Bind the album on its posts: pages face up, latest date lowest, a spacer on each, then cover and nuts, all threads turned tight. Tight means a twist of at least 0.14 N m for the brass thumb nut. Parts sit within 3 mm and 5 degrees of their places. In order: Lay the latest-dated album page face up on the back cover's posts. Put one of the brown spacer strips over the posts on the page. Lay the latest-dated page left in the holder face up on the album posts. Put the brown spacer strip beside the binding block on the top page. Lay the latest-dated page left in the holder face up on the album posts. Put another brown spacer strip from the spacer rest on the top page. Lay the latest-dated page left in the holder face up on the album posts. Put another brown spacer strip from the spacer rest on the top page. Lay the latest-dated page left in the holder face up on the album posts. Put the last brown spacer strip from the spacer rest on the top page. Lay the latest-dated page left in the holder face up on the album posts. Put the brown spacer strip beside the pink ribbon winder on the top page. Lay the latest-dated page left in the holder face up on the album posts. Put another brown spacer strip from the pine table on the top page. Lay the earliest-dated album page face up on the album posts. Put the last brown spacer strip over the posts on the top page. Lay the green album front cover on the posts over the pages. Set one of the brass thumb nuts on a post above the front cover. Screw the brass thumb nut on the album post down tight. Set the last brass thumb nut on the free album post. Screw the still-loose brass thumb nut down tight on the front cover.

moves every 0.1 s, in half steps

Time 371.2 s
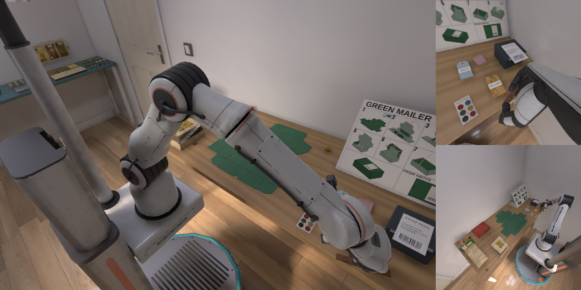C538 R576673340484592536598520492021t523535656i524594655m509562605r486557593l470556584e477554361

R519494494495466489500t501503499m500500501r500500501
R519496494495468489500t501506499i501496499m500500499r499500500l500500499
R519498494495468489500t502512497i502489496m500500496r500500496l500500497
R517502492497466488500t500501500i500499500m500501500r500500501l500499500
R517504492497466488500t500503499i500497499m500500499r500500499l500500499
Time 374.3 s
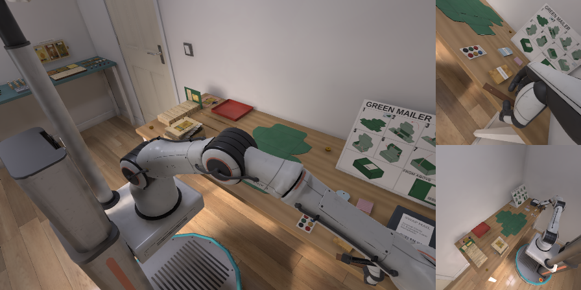C538 R591688331501600504542496591016t524541655i525593656m509562605r486557594l469555585e499587347

R498510502
R498508500
R498508500
R498510500
R498510502
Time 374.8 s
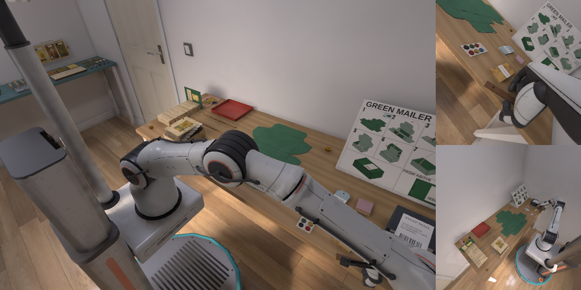C538 R591691331501600504542496591016t524541655i525593656m509562605r486557594l469555585e499588346

R498510502
R500510502
R498498500
hold
hold
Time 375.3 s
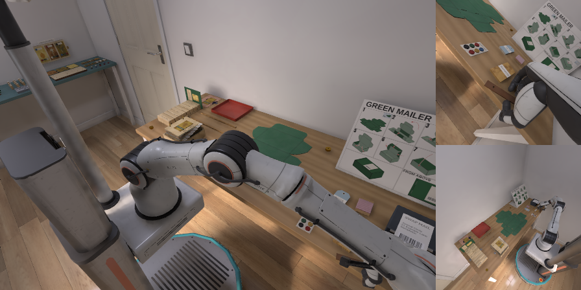C538 R591691331501600504542496591016t524540654i525593656m509562605r486557594l469555585e499588346

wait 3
R500498502
hold
R498502502
Rt500505500i500497500
R498504500t500507500i500495500
Rt500506500
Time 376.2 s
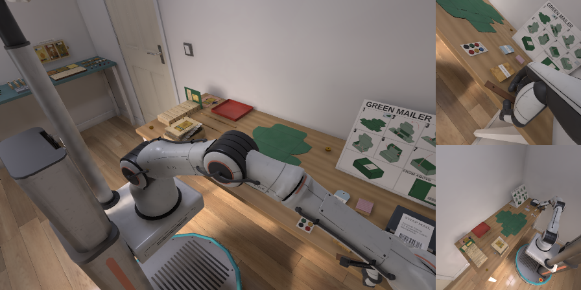C538 R591691331501600504542496591011t524544654i525591656m509561605r486557594l469555585e499588346

Rt500502500i500495500
Ri501495500
Rt500501500
Rt500502501i500496501
Rt500503501i500496501
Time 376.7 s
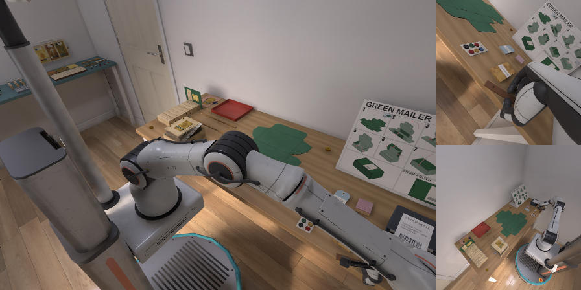C538 R591691331501600504542496591005t524547654i526585656m509561605r486557594l469555585e499589346

R498502502t500503501i500496501
Rt500504500i500499500
Rt501503498i501496498m500500499r500500499l501500499
Rt501508496i502492496m500500496r500500496l501501496
R498502500t501511494i502488494m500500495
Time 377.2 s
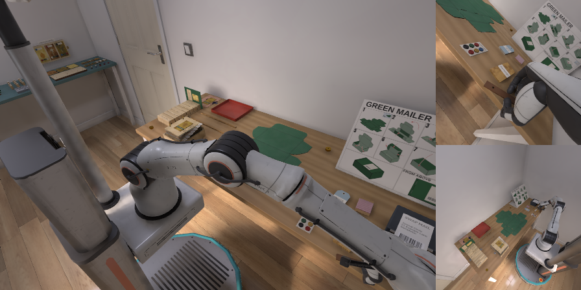C538 R591691331501600504542496591003t525548655i526583657m509562602r486557591l470556582e499588346

R496494500m500500495r500500496l501501496
R496480500t502512494i502488494m500500495r500500496l501501496
R498460500m500500496r500500496
R498448502m500500496r500501496l500501497
R498464502t501512494m500500496r500501496l500501497
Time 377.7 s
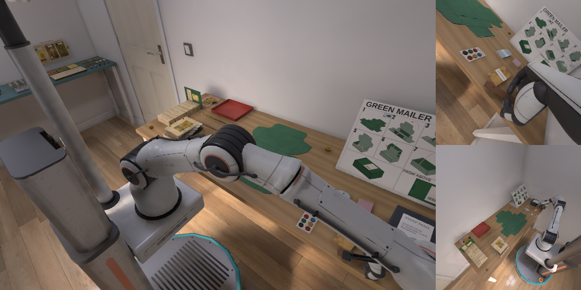C538 R591683331502600503542496591003t525548655i526583657m509562595r486557585l470558577e498585347

R498486502
R500498502500500500500m500500496r499501496l500501497
hold
R496496502m500501497r499502498l500501498
R491488509
